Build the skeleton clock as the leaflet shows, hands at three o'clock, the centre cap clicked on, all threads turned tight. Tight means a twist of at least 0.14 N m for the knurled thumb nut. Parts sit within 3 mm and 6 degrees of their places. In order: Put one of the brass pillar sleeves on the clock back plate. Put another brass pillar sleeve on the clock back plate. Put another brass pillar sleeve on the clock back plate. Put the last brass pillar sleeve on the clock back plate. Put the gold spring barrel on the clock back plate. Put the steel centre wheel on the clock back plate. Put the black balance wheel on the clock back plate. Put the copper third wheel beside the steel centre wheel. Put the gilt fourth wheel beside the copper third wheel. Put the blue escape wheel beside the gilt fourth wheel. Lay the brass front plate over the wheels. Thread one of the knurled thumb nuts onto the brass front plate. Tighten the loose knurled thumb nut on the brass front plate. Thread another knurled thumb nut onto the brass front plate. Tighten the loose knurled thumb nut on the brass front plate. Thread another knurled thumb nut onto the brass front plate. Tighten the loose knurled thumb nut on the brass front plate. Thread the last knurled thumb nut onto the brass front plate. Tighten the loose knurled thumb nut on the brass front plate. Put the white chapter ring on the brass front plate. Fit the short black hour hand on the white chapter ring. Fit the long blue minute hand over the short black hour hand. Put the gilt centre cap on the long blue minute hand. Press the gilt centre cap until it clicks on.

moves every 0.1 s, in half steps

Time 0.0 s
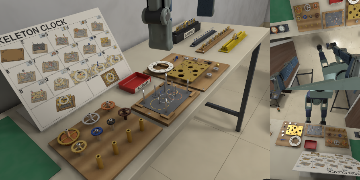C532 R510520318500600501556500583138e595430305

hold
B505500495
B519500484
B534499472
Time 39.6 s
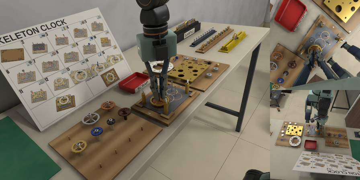C532 R503585378500600500598500520008e544446342

R500500500500500500510
hold
hold
hold
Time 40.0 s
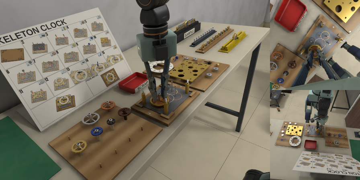C532 R503585378500600500598500520018e544446342

R500498500
R500484500
R494468499500496500506
R471458492502488500500
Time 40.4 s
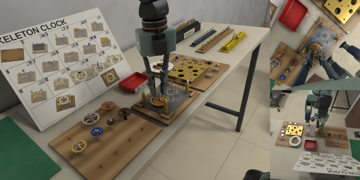C532 R503581378500600500598500521019e546444341

R444458483500480500500
R420466476500472500500
R410482475500468500500
R403492472500466500500
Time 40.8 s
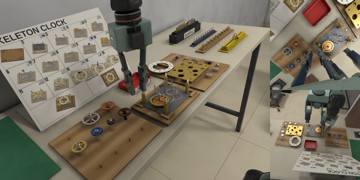C532 R484574373500600501591499542024e542445338

R402498474500466500500
R404502474500466502500
R405508472500466502500
R407514472500466502500
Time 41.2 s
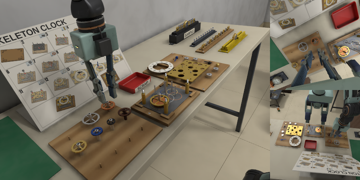C532 R463575366500600501576499565024e531453339

R412520475500468502500
R438526482500478502500
R461528489500488502500
R482518496500494502500
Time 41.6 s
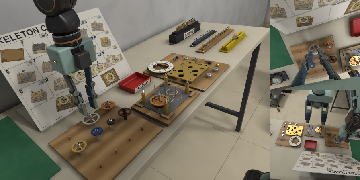C532 R451580363500600501566499575024e522463339

hold
hold
hold
R502512500
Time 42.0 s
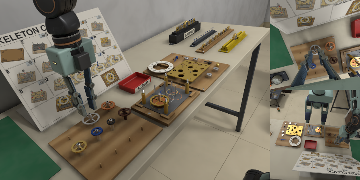C532 R451580363499600501566500575024e522463340

R502524500
R502528502
R502524502
R500514500
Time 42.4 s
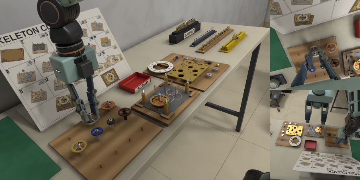C532 R451586363500600500566500575024e520465340

hold
hold
R500500500500502500483
hold
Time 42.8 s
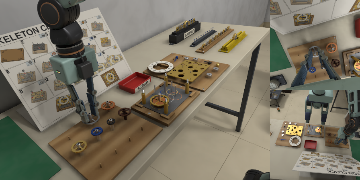C532 R451586363500600500566500575020e520466340

hold
hold
hold
hold
R500496500500500500497
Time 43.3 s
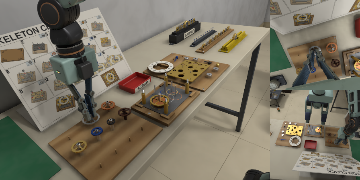C532 R451586363500600500566500575008e520466340

R500476500
R506454503
R533446512
R568450524
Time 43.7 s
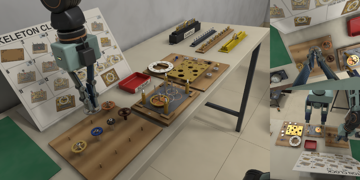C532 R456577365499600501566500575008e524460340

R589456533
R598464536
R600470538
R602474539
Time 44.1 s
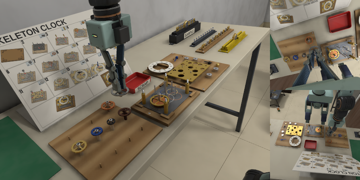C532 R477569373499600501566500575008e539448341

R602478537
R602480537
R600484536
R596490536
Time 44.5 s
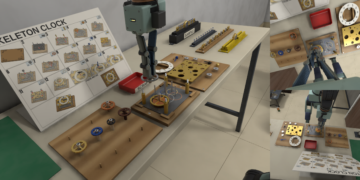C532 R500565381499600501566500575008e554440340

R577502528
R550512518
R523510511
hold
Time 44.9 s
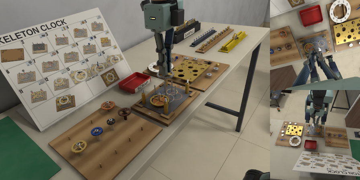C532 R510567385499600500566500575008e559438341

R500500500
hold
hold
R498502500502498498500
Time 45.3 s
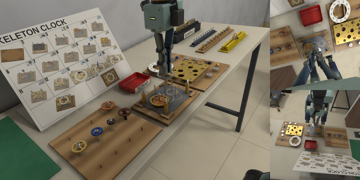C532 R510567385500600501566499575008e559438341

R498506500502498496500
R498508500
R500512500
R502522500
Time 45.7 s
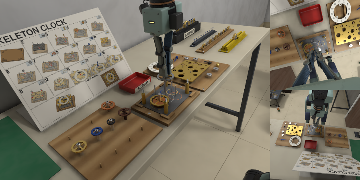C532 R509569385501600502566498575008e557439341

R500532500
R500538500
R500538500
R500540500
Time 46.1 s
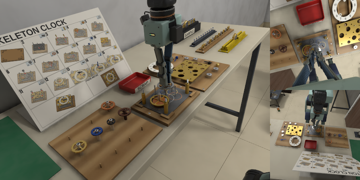C532 R509577385501600502566498575008e553442345

R502540500
R502534500
R500524500
R500512500
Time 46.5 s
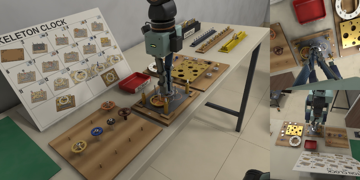C532 R509584385501600501566498575008e549445348

hold
hold
R500500500500500500510
hold
hold
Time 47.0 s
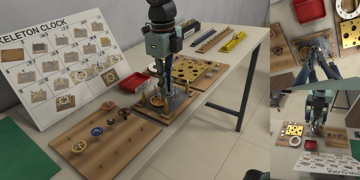C532 R509585385501600502566498575011e549445348

hold
R500498500
R500484500
R498468500498498502500
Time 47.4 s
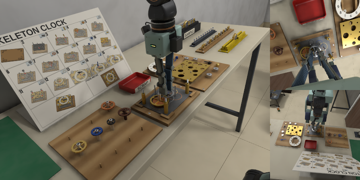C532 R509583385501600501566498575018e550444348

R496446498
R491430493500500502503
R472426480
R454430468
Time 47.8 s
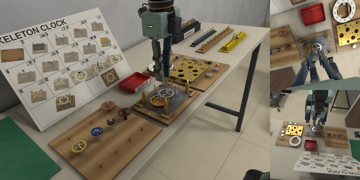C532 R508571384500600501565499576021e556439341

R437452454
R426478445
R420504442
R418520442
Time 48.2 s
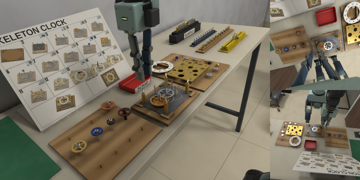C532 R491563371500600501565499576021e552440337

R422532444
R424542444
R428550447
R437554454500502502500
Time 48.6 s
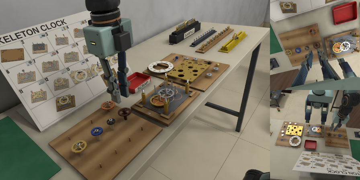C532 R474572359500600501565499576021e539447336

R456550468
R474540483
R491522495
R498508498
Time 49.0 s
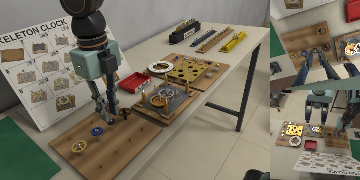C532 R467580354500600501566499575021e531452336

hold
R500498500
hold
hold
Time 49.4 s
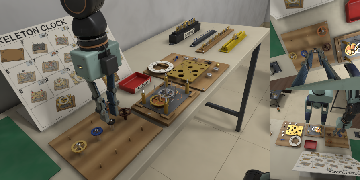C532 R468580354499600501566500575021e531452336

R500514502
R500528502498500500486
R500522502
R500506500
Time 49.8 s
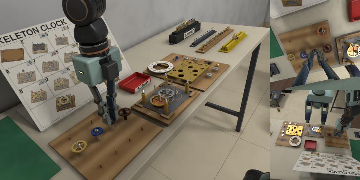C532 R467584354500600500566500575009e529454337

hold
R500496500
R500478500500500500497
R503456504
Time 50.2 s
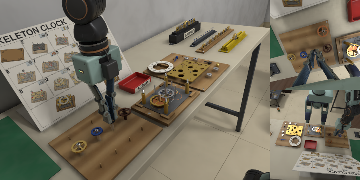C532 R467582354500600500566500575008e531453336

R525448525
R548452550
R562460568
R570470573500500498500
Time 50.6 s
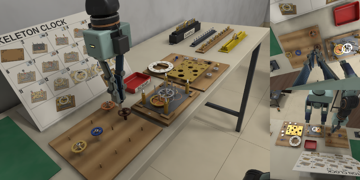C532 R476572364499600500566501575008e540446338

R573478577
R573484579
R573492577
R571498575
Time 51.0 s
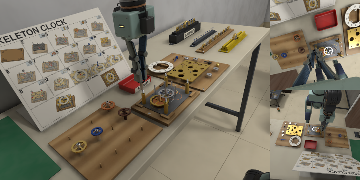C532 R493568381500600500566500575008e550443343

R554510555
R532520534
R516516516
hold
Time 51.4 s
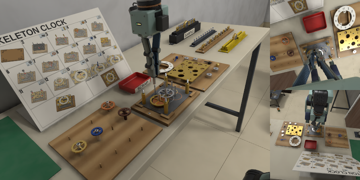C532 R501571390500600500566500575008e552443347

hold
hold
R498504500
R498506500
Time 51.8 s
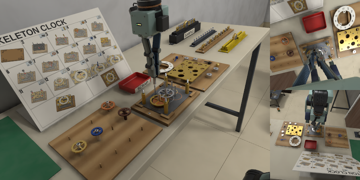C532 R501571390500600500566500575008e552443347

R498508500
R498510500
R500518500
R500528500
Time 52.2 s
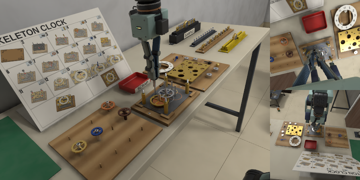C532 R501574390500600500566499575008e550445348

R500534500
R500536500
R500528500
R500520500
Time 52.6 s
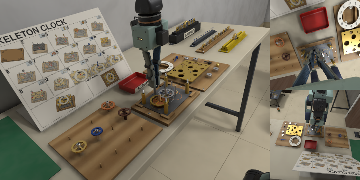C532 R501581390500600500566500575008e547447351

R500510500
hold
hold
R500500500500500500508
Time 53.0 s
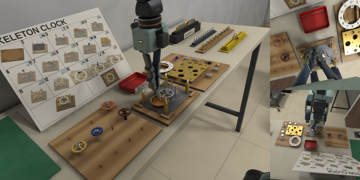C532 R501582390500600500566500575008e546448351

hold
hold
hold
R500498500
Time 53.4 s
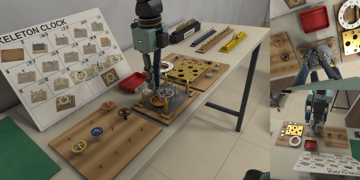C532 R501582390500600500566500575016e546448351

R500488500
R494478499502498500506
R471470490502496500500
R444468481500494500500
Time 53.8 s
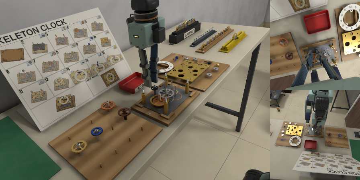C532 R496577389500600501564499577022e547447349

R425476473498492500500
R417488470500492500500
R411496467500492500500
R411504467500492500500
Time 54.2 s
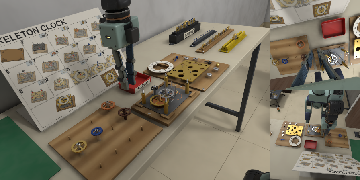C532 R478575382501600501560499580022e540450347

R415512469500492502500
R421518472500492502500
R446524481
R469526490500498502500
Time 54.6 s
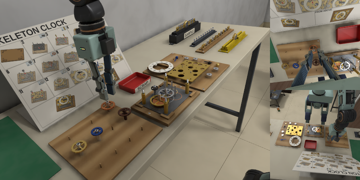C532 R464579376501600501556499583022e530458347

R488516497
R496504500
hold
hold
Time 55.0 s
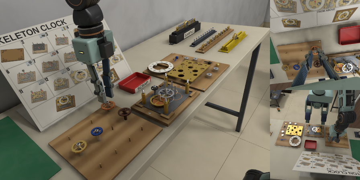C532 R463580376500600500556500583022e528459347

R500520500
R500536500500500500485
R502530500
R500508500
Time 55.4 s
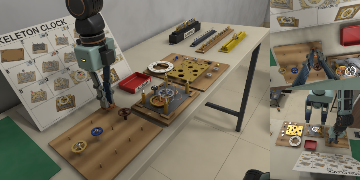C532 R463586376500600500556500583009e526462348

hold
hold
hold
R500496500500500500497
R500476500
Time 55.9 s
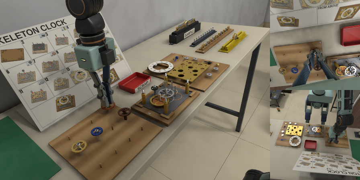C532 R463585376500600500556500583008e527461348

R506456501
R532446506
R563446512
R585452516
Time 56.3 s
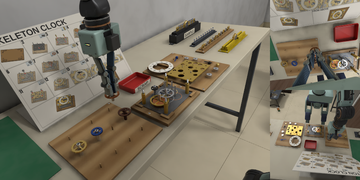C532 R467576377499600501556500583008e534453346

R597460518
R599468518
R601474518
R602480519
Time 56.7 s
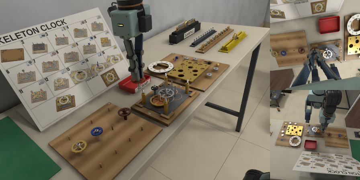C532 R491567382499600501556500583008e550443343

R600488520500500498500
R600500520
R593514517
R561530512
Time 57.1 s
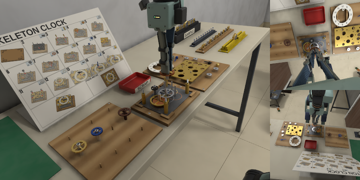C532 R511566385499600501556500583008e561438341

R532538506
R512526501
R504508500
hold
